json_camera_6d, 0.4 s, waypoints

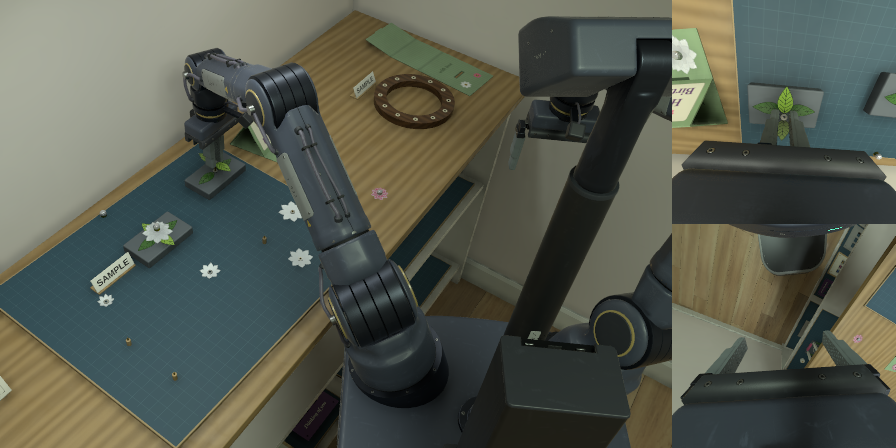R 372 -104 1257, -6 68 73, -100 -10 1, 110. L -255 -137 1501, -7 68 73, -56 58 -59, 14. Base. Camera 1930, 6 -68 -73
{"right": {"position": [0.372, -0.104, 1.257], "rotation": [-0.076, 0.722, -0.687, -0.995, -0.099, 0.006], "gripper": 0.110}, "left": {"position": [-0.255, -0.137, 1.501], "rotation": [0.823, 0.451, -0.345, -0.563, 0.576, -0.592], "gripper": 0.014}, "base": [0.000, 0.000, 0.000]}

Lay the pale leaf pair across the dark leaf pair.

{"right": {"position": [0.372, -0.104, 1.257], "rotation": [-0.076, 0.723, -0.687, -0.995, -0.100, 0.006], "gripper": 0.110}, "left": {"position": [-0.256, -0.130, 1.508], "rotation": [0.823, 0.450, -0.345, -0.563, 0.576, -0.593], "gripper": 0.011}, "base": [0.000, 0.000, 0.000]}
